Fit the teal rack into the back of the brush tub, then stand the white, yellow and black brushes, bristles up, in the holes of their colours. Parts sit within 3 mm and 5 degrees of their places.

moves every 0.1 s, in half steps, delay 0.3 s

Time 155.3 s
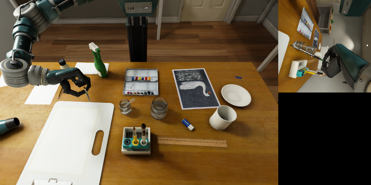C553 R451611332569556453560493580000t517537607i519553608m507545563r490543556l478542551e385579410

R584494425471520483500
R586498427469520486500
R585504433473518487500
R577510444477516489500
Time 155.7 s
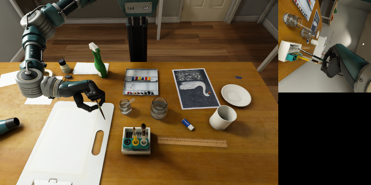C553 R467609314568537436569500573000t517537607i519553608m507545563r490543556l478542551e394584402

R562516457482514491500
R540522470488508495500
R523518483494504498500
hold
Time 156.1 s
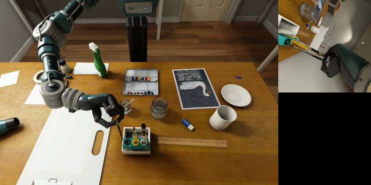C553 R483610301562520424577505564000t517537607i519553608m507545563r490543556l478542551e405591396

hold
R500500504t503518489
hold
hold
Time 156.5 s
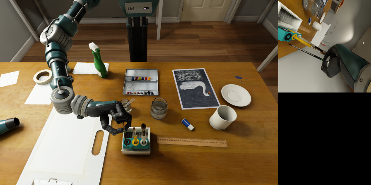C553 R485612298561517422578506562000t517538606i519553608m507545563r490543556l478542551e408593394

hold
hold
R500500506502500496500
R498502508506500492500
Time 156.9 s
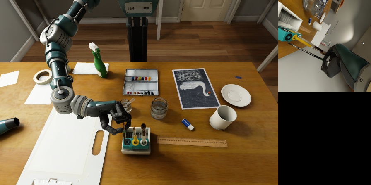C553 R485613298561517422578506562000t517538606i519553608m507545563r490543556l478542551e408593394

R499504510507500490500
R499502510506500492500
R498504508506500494500
R500504506504500494500
hold
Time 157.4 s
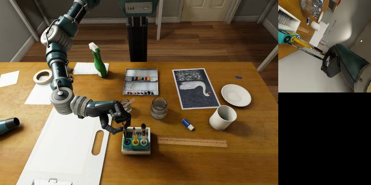C553 R485613299562517423578499562000t517538606i519553608m507545563r490543556l478542551e408596396

R502500504
Rt503517490i504481484
hold
hold
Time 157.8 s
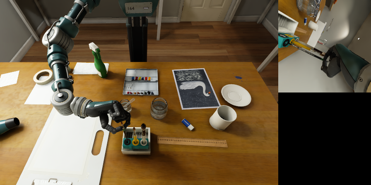C553 R484614300562516424578495562000t517538606i519553608m507545563r490543556l478542551e408597396

R502500502
R502500502498500502500
R502502504498500504500
R502506504
R502510502
R502512502
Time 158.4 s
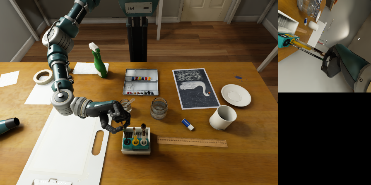C553 R484614300562517423578496562000t517538606i519553608m507545563r490543556l478542551e408597396

R502510502
R502510504
R502510504
R502510502
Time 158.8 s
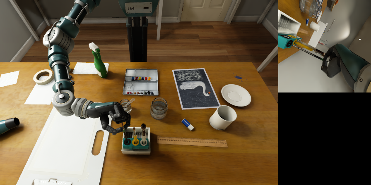C553 R484617300562517423578497562000t517538606i519553608m507545563r490543556l478542551e409598396

R502508502
R502510502
R500510502t503517491i504481483
R500510502
